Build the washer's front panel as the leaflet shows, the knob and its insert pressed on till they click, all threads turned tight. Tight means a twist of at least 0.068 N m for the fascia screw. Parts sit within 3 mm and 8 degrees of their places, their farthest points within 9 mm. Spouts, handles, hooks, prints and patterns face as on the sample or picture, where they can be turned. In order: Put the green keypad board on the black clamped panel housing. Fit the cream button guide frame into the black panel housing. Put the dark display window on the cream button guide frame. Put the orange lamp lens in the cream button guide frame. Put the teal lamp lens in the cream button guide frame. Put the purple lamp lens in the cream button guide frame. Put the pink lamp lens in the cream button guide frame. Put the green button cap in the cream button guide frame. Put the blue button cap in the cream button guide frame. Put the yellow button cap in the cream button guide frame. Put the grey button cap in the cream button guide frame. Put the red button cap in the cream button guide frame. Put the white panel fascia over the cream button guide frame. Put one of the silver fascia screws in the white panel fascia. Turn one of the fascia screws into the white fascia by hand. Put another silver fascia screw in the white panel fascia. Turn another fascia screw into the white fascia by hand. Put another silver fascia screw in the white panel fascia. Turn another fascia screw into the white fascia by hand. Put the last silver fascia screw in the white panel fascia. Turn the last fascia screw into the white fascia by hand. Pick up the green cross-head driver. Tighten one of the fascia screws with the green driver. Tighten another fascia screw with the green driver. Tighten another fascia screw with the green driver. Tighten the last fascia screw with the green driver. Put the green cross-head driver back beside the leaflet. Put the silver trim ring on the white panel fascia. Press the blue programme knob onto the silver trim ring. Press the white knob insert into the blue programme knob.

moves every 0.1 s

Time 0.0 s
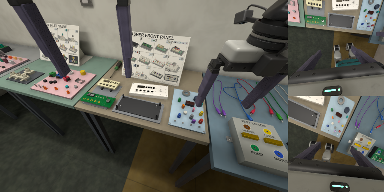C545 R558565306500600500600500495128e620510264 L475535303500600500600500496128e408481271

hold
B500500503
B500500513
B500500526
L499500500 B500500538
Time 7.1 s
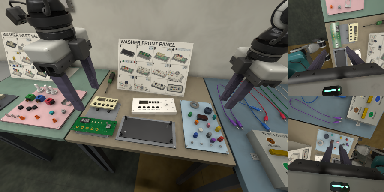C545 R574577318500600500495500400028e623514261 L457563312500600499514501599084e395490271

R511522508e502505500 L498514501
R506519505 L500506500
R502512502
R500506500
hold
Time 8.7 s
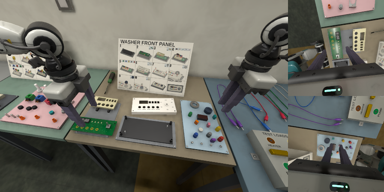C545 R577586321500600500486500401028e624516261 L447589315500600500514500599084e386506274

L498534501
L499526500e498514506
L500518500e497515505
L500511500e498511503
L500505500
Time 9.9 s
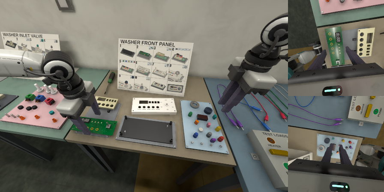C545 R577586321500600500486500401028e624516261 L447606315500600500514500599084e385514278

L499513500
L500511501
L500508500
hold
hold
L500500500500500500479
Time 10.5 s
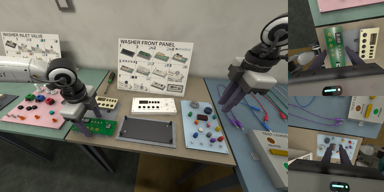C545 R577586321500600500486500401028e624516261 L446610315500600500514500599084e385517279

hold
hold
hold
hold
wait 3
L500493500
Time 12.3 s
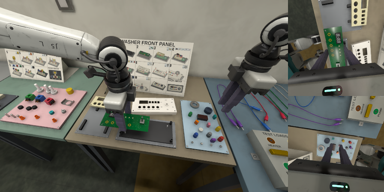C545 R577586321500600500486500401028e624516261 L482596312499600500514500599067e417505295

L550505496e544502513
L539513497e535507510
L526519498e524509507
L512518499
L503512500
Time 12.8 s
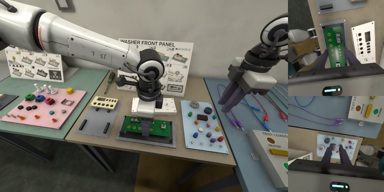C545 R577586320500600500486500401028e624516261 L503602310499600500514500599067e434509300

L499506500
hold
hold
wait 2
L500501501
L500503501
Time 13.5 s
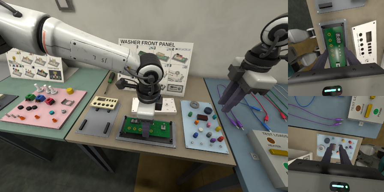C545 R577586321500600500486500401028e624516261 L503605310500600500514500599067e434510300

L500504501
L501504500
L501505500
L500505500
L499505500
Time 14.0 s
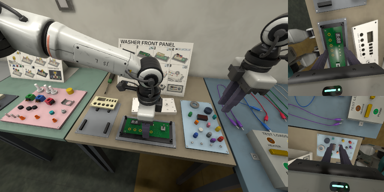C545 R577586321500600500486500401028e624516261 L503607311500600500514500599067e435511301

L500505500
L500504500
L500504500
L500503500
hold
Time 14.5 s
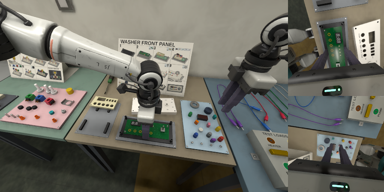C545 R577586321500600500486500401028e624516261 L503609311500600500514500599067e435512301

hold
L500500500500500500513
hold
hold
hold
L500499500
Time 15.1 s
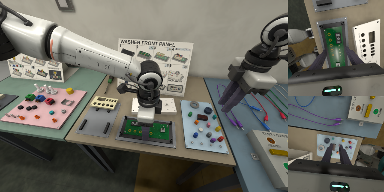C545 R577586321500600500486500401028e624516261 L503609311500600500514500599080e435512301

L500494500
L499486501
L492475505
L484469510500500500503
L472476519
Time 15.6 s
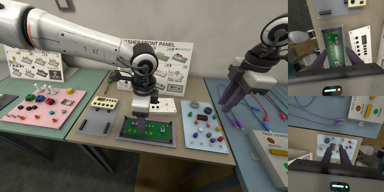C545 R577586321500600500486500401028e624516261 L498598314500600501514499599080e430508299

L463487525500501500500
L459495529e468502493
L458499529500501500500e470504493
L457500529e472506493
L457500529500501500500e475507493
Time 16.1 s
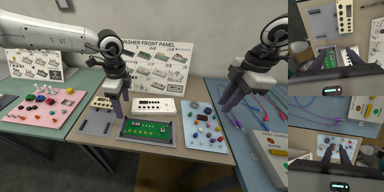C545 R577586321500600500486500401028e624516261 L476596329501600500516500599083e413510295

L458500529500501501500
L458501528500501501500
L459502528
L462503526
L469506521501501500500
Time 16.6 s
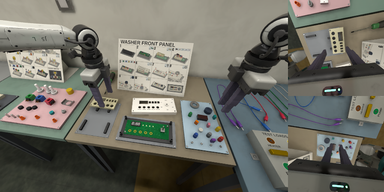C545 R577586321500600500486500401028e624516261 L454597344501600500517500598083e403515292

L477511515
L488511509500500501500
L496509504
L500505501
L500502500
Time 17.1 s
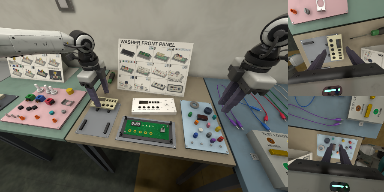C545 R577586321500600500486500401028e624516261 L449602348500600500518500598083e401518292

hold
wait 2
L500505500
L500510500
L500514499
L501514499e502503502
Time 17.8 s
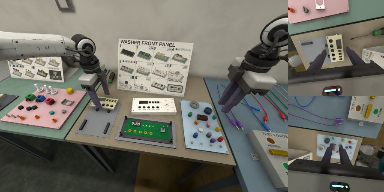C545 R577586321500600500486500401028e624516261 L449605348500600500518500598083e401520293

L501512500e502501501
L500508501
hold
L500501500
L500500500500500500478
hold
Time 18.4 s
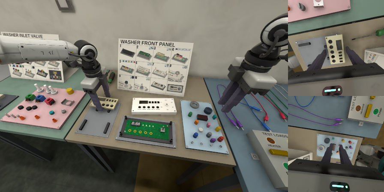C545 R577586321500600500486500401028e624516261 L449609347500600500518500598083e402520294

hold
hold
hold
hold
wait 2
L500494500
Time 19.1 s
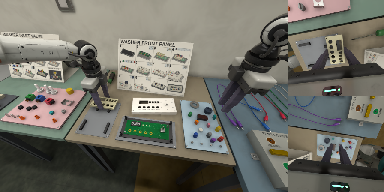C545 R577586321500600500486500401028e624516261 L449609347500600500518500598066e402520294

L501487499
L506475496
L512468491
L523473482
L533484474500499500500
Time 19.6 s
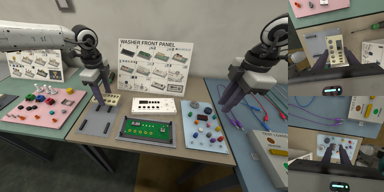C545 R577586321500600500486500401028e624516261 L457596342500600500518500598066e402514292

L538493471
L539498470e516489504
L540500470499499499500
L540500470
L540500470500499500500
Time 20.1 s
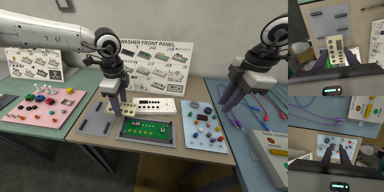C545 R577586321500600500486500401028e624516261 L478595325500600500516500599066e411509294

L539501470500499500500
L537504471
L534508474499499499500e526496506
L525515481
L514519489
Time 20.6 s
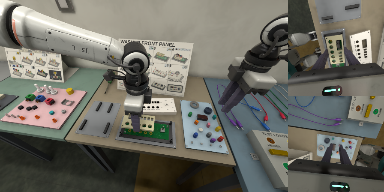C545 R577586321500600500486500401028e624516261 L495599313500600500514500599066e425507298

L506517496
L502510499
L500505500
hold
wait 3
L500501500
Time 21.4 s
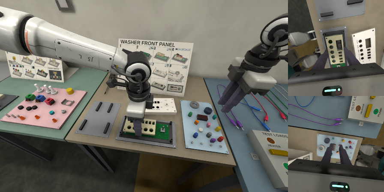C545 R577586321500600500486500401028e624516261 L496604311500600500514500599066e427510299

L500503500
L500504500
L500505500
L500505500
L500505500
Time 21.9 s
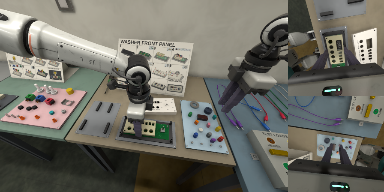C545 R577586321500600500486500401028e624516261 L496606312500600500514500599066e428511300

L500505500
L500505500
L500504500
hold
hold
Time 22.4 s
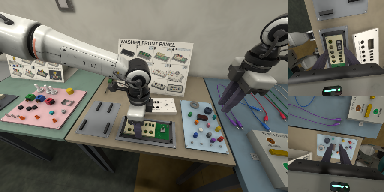C545 R577586321500600500486500401028e624516261 L496609312500600500514500599066e428512300

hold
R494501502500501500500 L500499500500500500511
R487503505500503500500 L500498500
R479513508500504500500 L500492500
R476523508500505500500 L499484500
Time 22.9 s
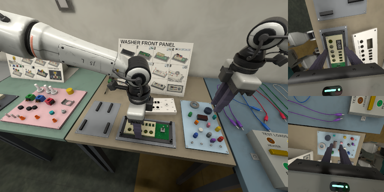C545 R572589323500600500482500402028e621516266 L496607312500600500514500599077e428511300

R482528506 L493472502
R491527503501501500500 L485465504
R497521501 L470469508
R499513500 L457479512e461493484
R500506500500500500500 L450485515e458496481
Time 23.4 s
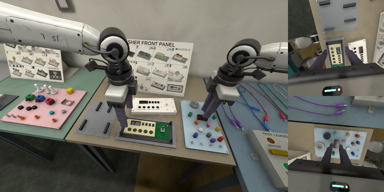C545 R567601324500600500479500402028e618520271 L481591316501600500514500599077e414505294

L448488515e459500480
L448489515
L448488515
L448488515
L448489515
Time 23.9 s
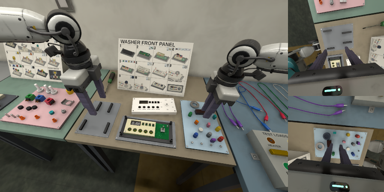C545 R567601324500600500479500402028e618520271 L453585324501600500514500599077e393508282

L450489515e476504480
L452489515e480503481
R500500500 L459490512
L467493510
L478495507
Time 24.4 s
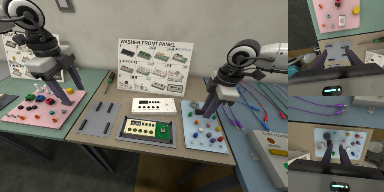C545 R567601324500600500479500402028e618520271 L430580331501600500514500599077e383511273

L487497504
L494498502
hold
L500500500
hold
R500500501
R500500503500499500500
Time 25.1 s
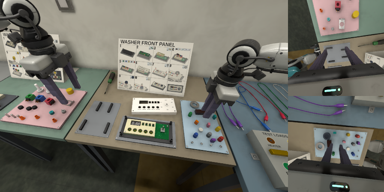C545 R567601324500600500479500402028e618520271 L428579331500600500514500599077e382511273

R501500505500497500500
R503500510500494500500
R504500514500491500500
R503500514500491500500e494498506
R503500511500493500500
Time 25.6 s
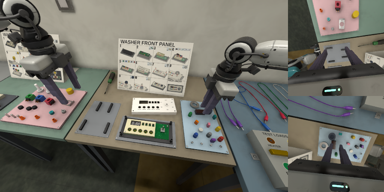C545 R568601330500600500491500400028e616520273 L428579331500600500514500599077e382511272

R502500508500495500500
R501500505500497500500
hold
hold
hold
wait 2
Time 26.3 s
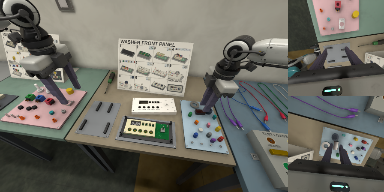C545 R569601332500600500496500400028e615520274 L428579331500600500514500599077e382511273

R500505500
R500511500
R500514499500501500500
R500514499
R501512500
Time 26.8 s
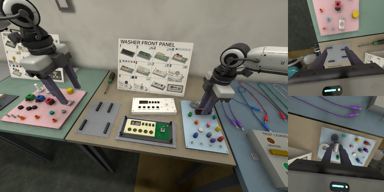C545 R569607332500600500495500400028e615522275 L428579331500600500514500599077e382511273

R500509500
R500504500
R500501500
hold
R500500500500500500489
hold
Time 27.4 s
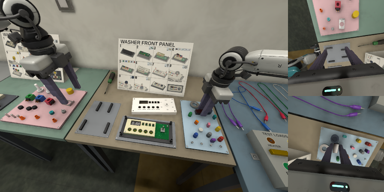C545 R569609332500600500495500400028e615523275 L428579331500600500514500599077e382511273

R500501500
hold
hold
hold
R500494500
R499485500
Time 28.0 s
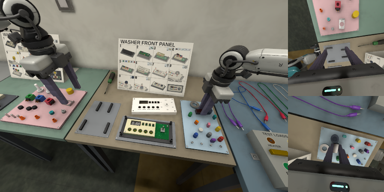C545 R569607332500600500495500400021e615523275 L428579331500600500514500599077e382511272

R493471499
R484464497
R469472493500501500500e487483507
R456485490500502500500e480484513
R449494489500502500500
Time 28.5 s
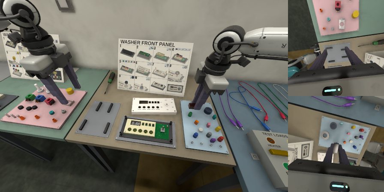C545 R554594329500600500493500400021e610515278 L428579331500600500514500599077e382511273

R447498489500502500500
R447500489
R447500489500502501500
R448500489500502501500
R448501489e462494516
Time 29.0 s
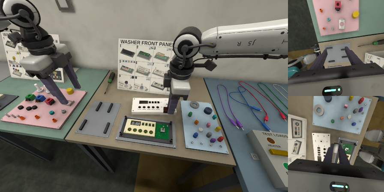C545 R525594323501600500490500401021e593512288 L428579331500600500514500599077e382511273

R447500489500502501500
R448500490
R449502489500502500500
R453505490500502500500
R463511492
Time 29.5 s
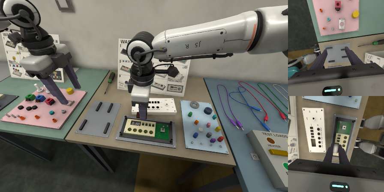C545 R498596317501600500486500401021e569512295 L428579331500600500514500599077e382511273

R476517495
R488516498
R496512500
R500506500
hold
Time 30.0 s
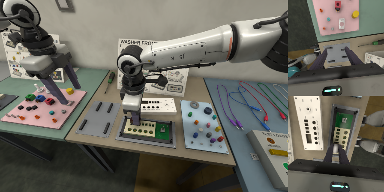C545 R493602316500600500486500401021e563516297 L428579331500600500514500599077e382511273

hold
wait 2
R500501500
R500503500500501500500
R499505500
R499505500
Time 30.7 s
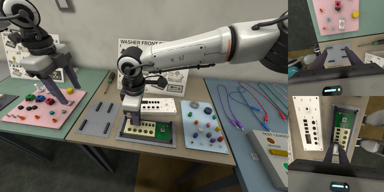C545 R493603316500600500485500401021e563516297 L428579331500600500514500599077e382511273

R500505500
R501505500
R501505500
R500504500
R500503500500500500510
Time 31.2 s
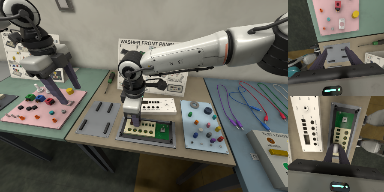C545 R493606316500600500485500401021e563517297 L428579331500600500514500599077e382511273

R500502500500500500507
hold
hold
hold
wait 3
R500493500
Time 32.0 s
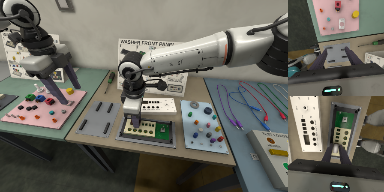C545 R493606316500600500485500401028e563518297 L428579331500600500514500599077e382511273

R502486500500500500492e503490497
R512479500500498500500e513486495
R524477500500495500500e525486493
R537484501500491500500e537491492
R546492501500489500500e544497491
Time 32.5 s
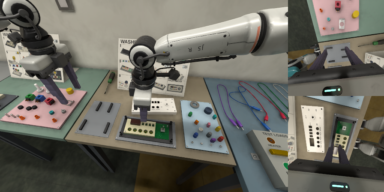C545 R503596316500600501493501400020e573511294 L428579331500600500514500599077e382511273

R550497502499488500500e546500488
R551500502499488499500
R551501501500488499500
R550500501500488500500
R550500501500488500500
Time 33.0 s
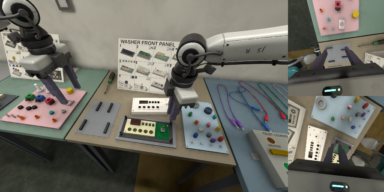C545 R528596317499600501513501401020e598513286 L428579331500600500514500599077e382511272

R550501501499489499500
R548501502499488499500e532505477
R545502501500488499500e528504477
R537504501500491499500
R527506501500495499500
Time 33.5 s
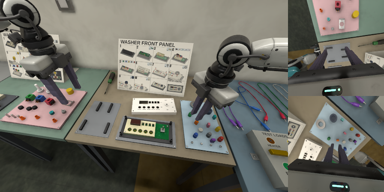C545 R555597318499600500536501407020e615517273 L428579331500600500514500599077e382511273

R515507501500498499500
R506507500
R502505500
hold
hold
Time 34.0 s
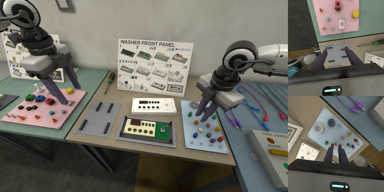C545 R559600318500600500537500407020e617519271 L428579331500600500514500599077e382511273

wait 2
R499502500500498500500
R499504500500495500500
R499507501500493500500
R499509501500492500500
R499510501500493500500
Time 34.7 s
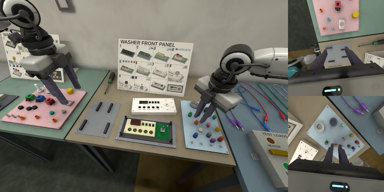C545 R559603318500600500546500411020e617521272 L428579331500600500514500599077e382511273

R500511501500496500500
R500511500
R500509500
R500505500
hold
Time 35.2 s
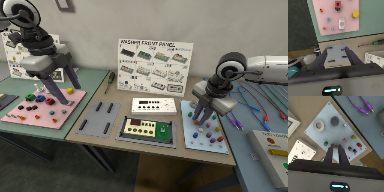C545 R559607318500600500549500413020e617523273 L428579331500600500514500599077e382511273

hold
R500500500500500500490
hold
hold
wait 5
R500493500
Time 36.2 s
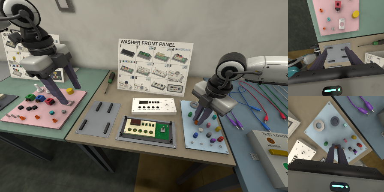C545 R559607318500600500549500413013e617523273 L428579331500600500514500599077e382511273

R499485500
R494473499
R486465499500501500500e492482502
R474472499500507500500e483481510
R463484498499514500500e476484517
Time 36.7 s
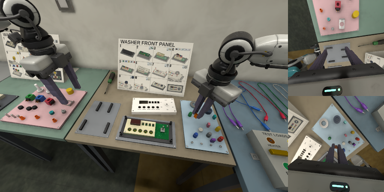C545 R554595318500600501547501412013e613516275 L428579331500600500514500599077e382511273

R455494497499517500500
R450498498500518500500
R447500497501518501500
R446500497501517501500
R447501497500517501500
